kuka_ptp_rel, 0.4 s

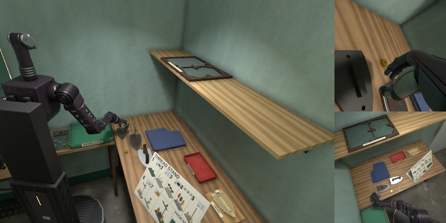R joints 15 12 -6 65 -31 -57 53, 505 -330 66, -4 -27 -96, 77 -62 14, 22, tips 13 22 104, 20 56 105, 5 56 105, -8 34 56, -18 33 50. Torso joints 875. Base. Camera -772 -720 1048, 86 2 -51, 8 -99 8

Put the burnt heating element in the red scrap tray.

PTP_REL {A1 -5.45, A2 9.78, A3 -8.32, A4 5.04, A5 3.01, A6 9.79, A7 -16.15}
GRIP(22.0)
